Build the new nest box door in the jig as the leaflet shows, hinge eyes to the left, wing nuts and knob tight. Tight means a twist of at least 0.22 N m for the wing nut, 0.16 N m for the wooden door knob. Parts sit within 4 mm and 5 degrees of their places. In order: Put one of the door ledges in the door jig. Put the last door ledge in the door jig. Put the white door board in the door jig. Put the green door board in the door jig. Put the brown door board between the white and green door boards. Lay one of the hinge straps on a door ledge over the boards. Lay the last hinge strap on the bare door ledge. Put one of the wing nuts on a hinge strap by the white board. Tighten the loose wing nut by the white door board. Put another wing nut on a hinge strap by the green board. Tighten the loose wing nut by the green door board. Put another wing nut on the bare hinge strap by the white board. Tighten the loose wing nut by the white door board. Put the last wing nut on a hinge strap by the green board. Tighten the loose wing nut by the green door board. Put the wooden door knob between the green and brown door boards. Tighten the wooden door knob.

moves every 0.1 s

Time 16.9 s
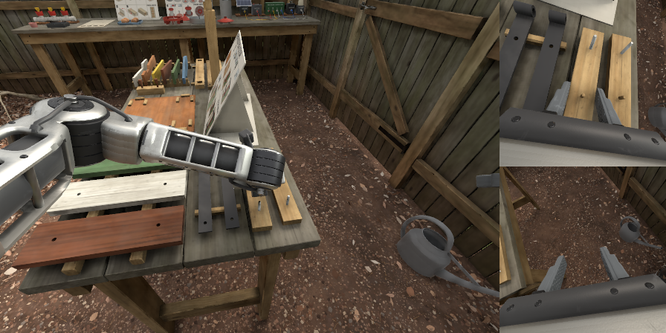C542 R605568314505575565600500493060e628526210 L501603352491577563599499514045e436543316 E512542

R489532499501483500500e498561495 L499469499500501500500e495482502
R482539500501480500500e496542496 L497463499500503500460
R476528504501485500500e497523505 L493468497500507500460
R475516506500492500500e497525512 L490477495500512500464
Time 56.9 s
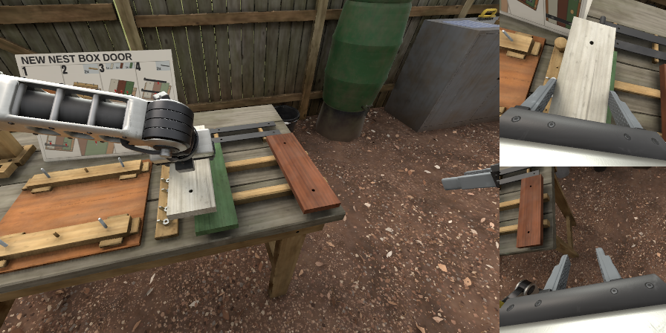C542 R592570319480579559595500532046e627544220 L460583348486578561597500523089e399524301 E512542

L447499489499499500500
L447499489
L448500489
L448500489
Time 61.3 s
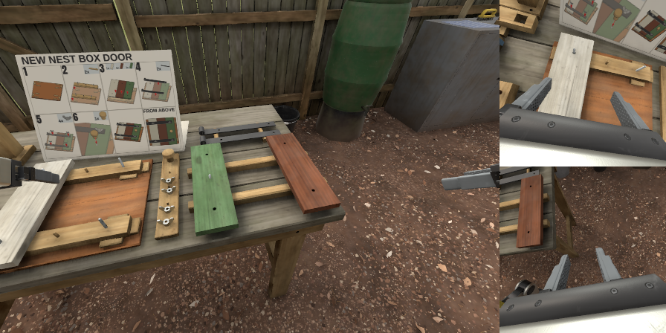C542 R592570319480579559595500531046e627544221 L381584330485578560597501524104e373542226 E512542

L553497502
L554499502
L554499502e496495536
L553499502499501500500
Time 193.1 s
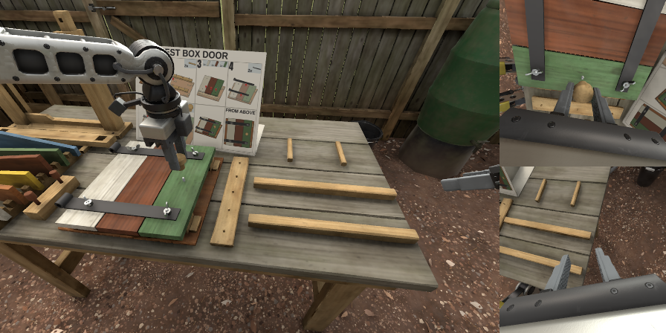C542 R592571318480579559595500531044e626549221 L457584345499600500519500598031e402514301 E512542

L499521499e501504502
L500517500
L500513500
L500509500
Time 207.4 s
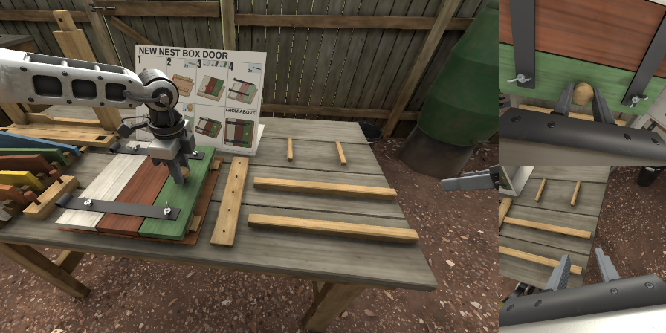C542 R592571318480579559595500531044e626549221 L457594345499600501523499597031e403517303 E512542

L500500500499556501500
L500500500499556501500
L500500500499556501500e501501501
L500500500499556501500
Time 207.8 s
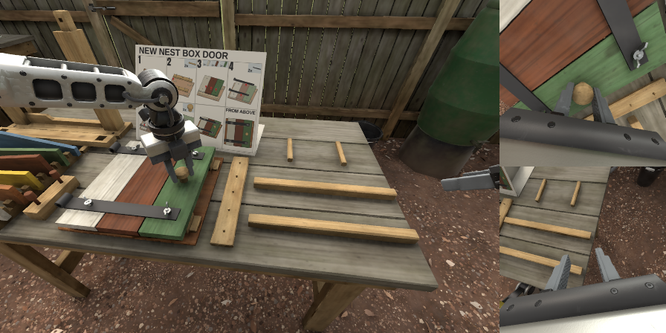C542 R592571318480578559595500531044e626549221 L457594345500600501587499549031e402519302 E512542

L500500500500556502500
L500500500500556502500
L500500500500556502500e501501501
L500500500500556502500
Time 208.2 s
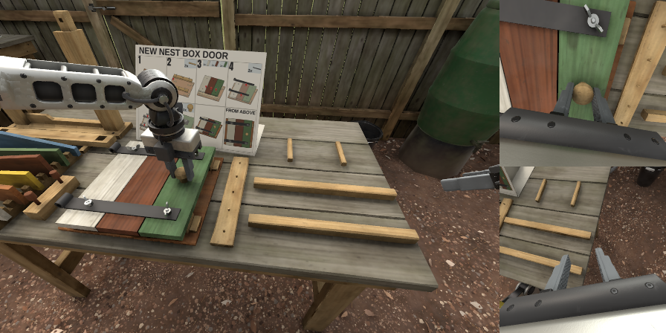C542 R592571318480579559595500531044e626549221 L457595345501600501595500469032e401520302 E512542

L500500500500556502500
L500500500500556502500e500500500
L500500500501556501500
L500500500501556501500
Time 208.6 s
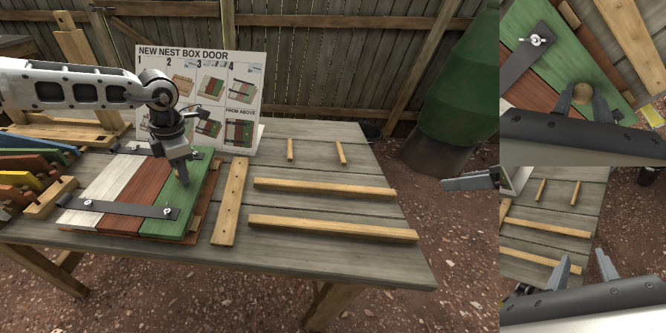C542 R592571318480579559595501531044e626549221 L457595345500600500542500409032e401521302 E512542

L500500500501556501500e500500500
L500500500501556501500
L500500500501556501500
L500500500501556501500
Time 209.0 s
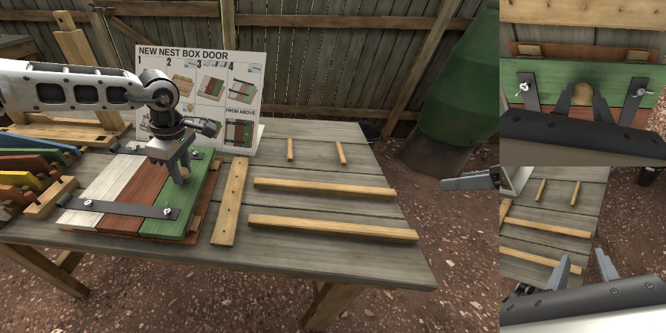C542 R592571318480579559595500531044e626549221 L457595345499600501461500408032e401522303 E512542

L500500500500556500500e500500500
L500500500500556500500
L500500500500556501500
L500500500499556501500
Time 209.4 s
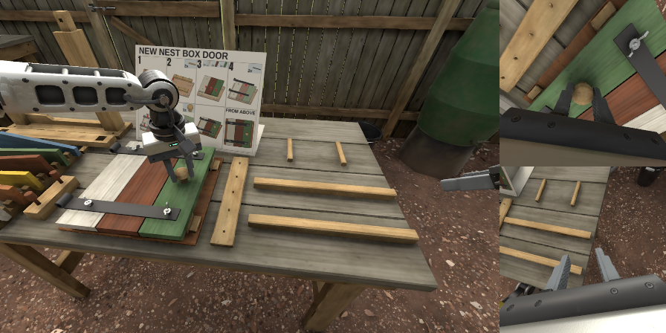C542 R592571318480579559595500531044e626549221 L457595345500600501406500466032e401523302 E512542

L500500500499556501500
L500500500500556501500e500500500
L500500500500553501500
L500500500500533501500
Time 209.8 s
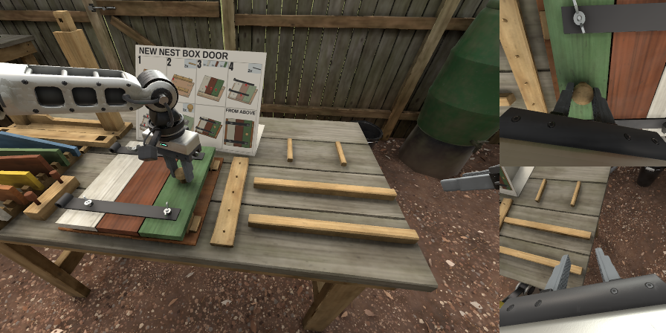C542 R592571318480579559595500531044e626549221 L457595345500600501411500545032e401523302 E512542

L500500500500512501512
hold
hold
hold
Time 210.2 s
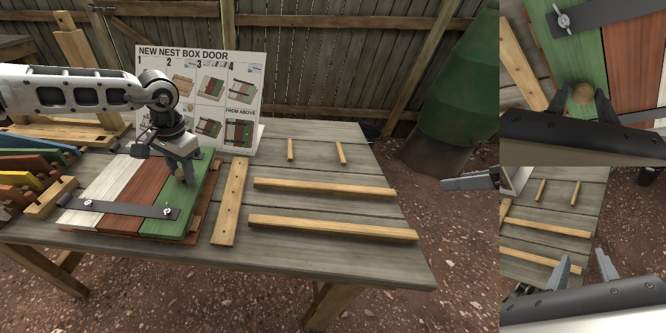C542 R592571318480579559595500531044e626549221 L457595345500600501416499555044e401524302 E512542

L500500500500496500500
L500500500500475500500
L500500500501453500500e501496500
L500500500501442500500
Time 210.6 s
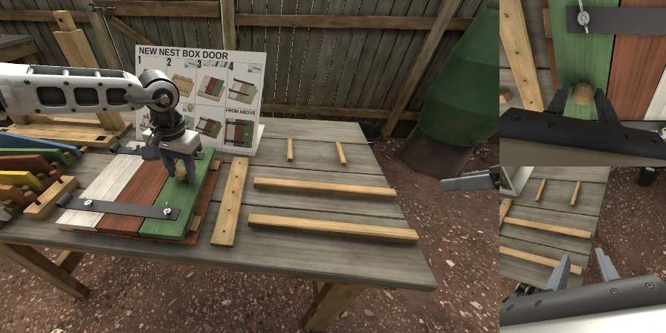C542 R592571318480579559595500531044e626549221 L457595345499600501402499522044e401523302 E512542

L500500500500440499500
L499500500500439499500
L499500500500439499500e501497500
L500500500501439499500
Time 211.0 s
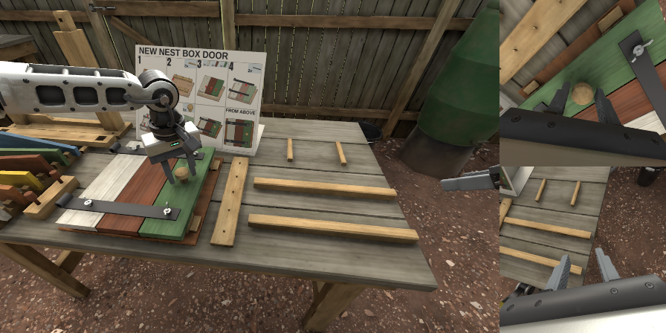C542 R592571318480579559595500531044e626549221 L457595345500600501422500438044e401522302 E512542

L501500500501439500500
L500500500500439499500
L500500500500440499500e501495500
L500500500500440499500
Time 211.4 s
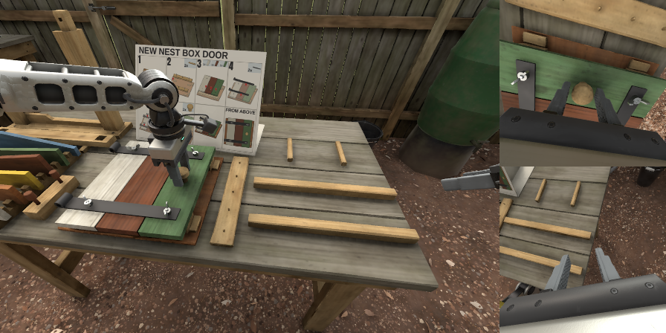C542 R592571318480579559595500531044e626549221 L457595345500600501500501400044e401521302 E512542

L501499501501439500500
L500500500500439500500
L500500500500440499500
L500500500501440499500e501496500
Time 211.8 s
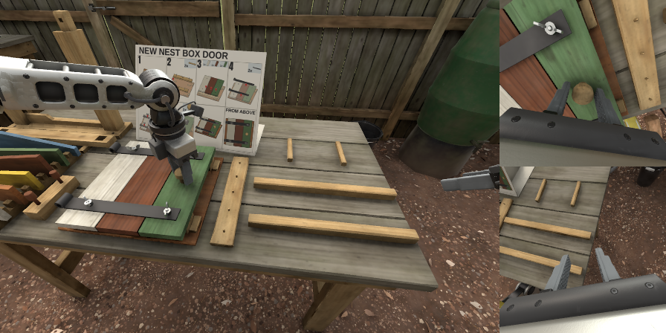C542 R592571318480578559595501531044e626549221 L457595345499600501578501438044e402521303 E512542

L500500500501439500500
L500500500500439500500
L500500500500439499500
L500500500501440499500e501496500
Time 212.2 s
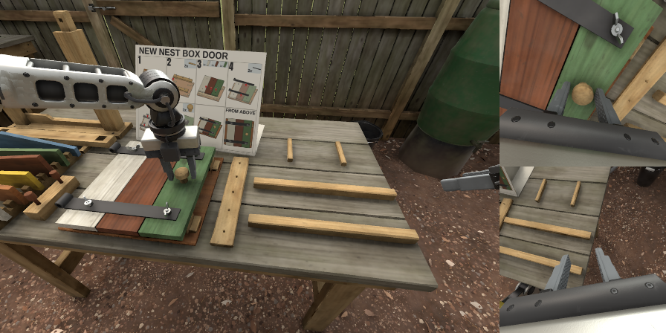C542 R592571318480579559595500531044e626549221 L457595345499600501597500523044e402520303 E512542

L500500500501440499500
L500500500500439499500
L500500500500439499500e502495500
L500500500500439500500
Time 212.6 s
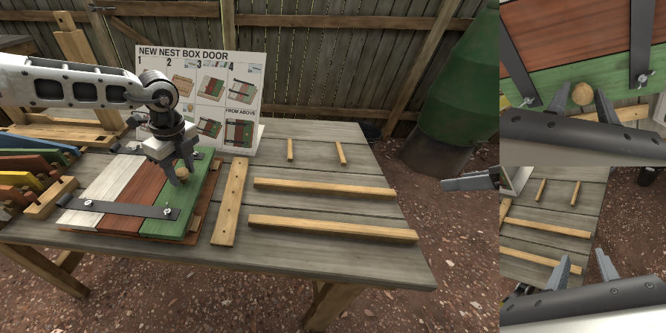C542 R592571318480579559595500531044e626549221 L457595345500600501543499590044e402518303 E512542

L500500500500444500500
L500500500500464500500
L500500500500487500460
L500500500500498500460
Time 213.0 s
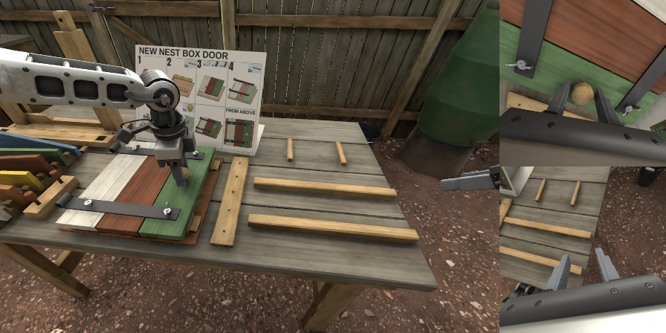C542 R592571318480579559595500531044e626549221 L457595345499600501490499599035e403517303 E512542

L500500500500500500465
hold
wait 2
L500500500500523500500
L500500500500546500500
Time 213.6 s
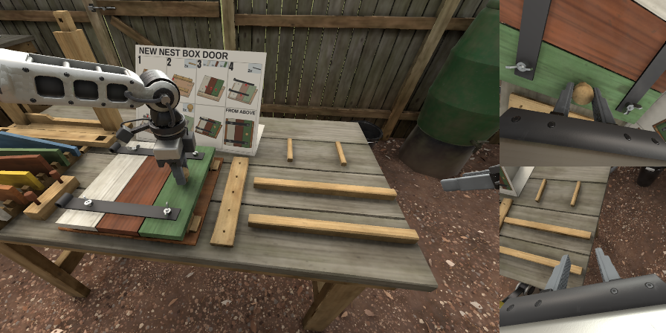C542 R592571318480578559595500531044e626549221 L457595345499600501502499600032e403517303 E512542

L500500500500556500500
L500500500500556501500e500501500
L500500500499556501500
L500500500499556501500
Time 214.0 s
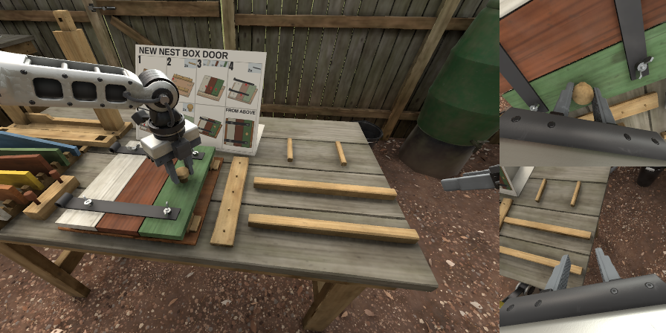C542 R592571318480579559595500531044e626549221 L457594345500600501575499566032e402518303 E512542

L500500500499556501500
L500500500500556502500e501500501
L500500500500556502500
L500500500500556502500
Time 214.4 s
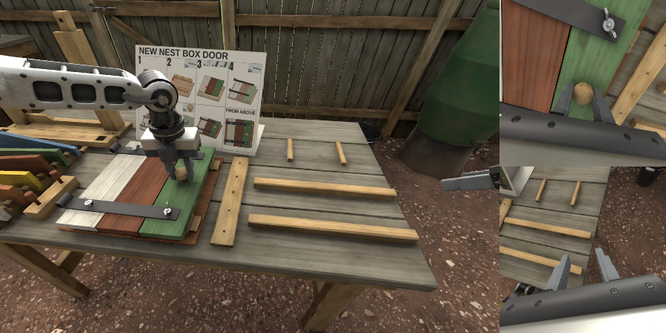C542 R592571318480578559595500531044e626549221 L457595345501600501599500489032e401520302 E512542

L500500500500556502500
L500500500500556502500e502499501
L500500500500556502500
L500500500501557502500
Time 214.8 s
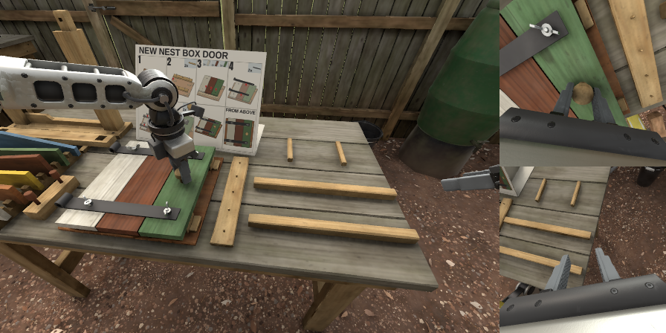C542 R592571318480579559595500531044e626549221 L457595345500600500560500420032e401520302 E512542

L500500500501557501500
L500500500501556501500e500500500
L500500500501556501500
L500500500501556501500
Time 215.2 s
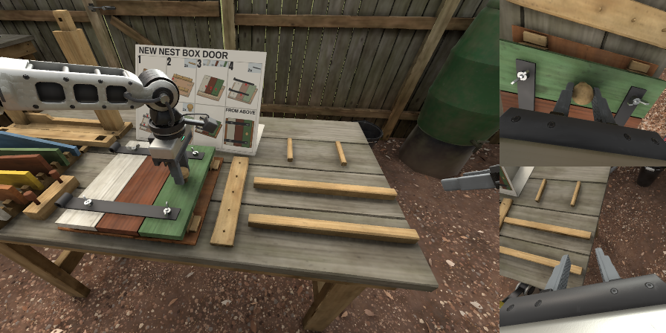C542 R592571318480579559595501531044e626549221 L457595345499600500480500402032e401521303 E512542

L500500500500556500500
L500500500500556500500e500499500
L500500500500556500500
L500500500500556501500
